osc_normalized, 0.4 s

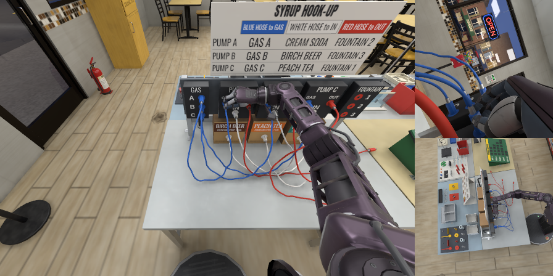R 626 -175 273, 46 54 -70, -10 82 56, 5, tips 15 33 103, 22 51 106, 3 49 107, -8 36 47, -18 35 43. Base. Head -9 49. Camera 129 -15 663, 65 -10 -75, -15 -99 0

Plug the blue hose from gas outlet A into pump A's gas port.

[-0.010, -0.001, 0.003, 0.000, 0.000, 0.000, 1.00, -0.010, -0.094, 0.060, 0.012, 0.065, 0.027, 0.005, 0.051, 0.038, 0.001, -0.001, 0.008, -0.002, 0.000, 0.009, -0.002, 0.000, -0.001, 0.000, 0.000]
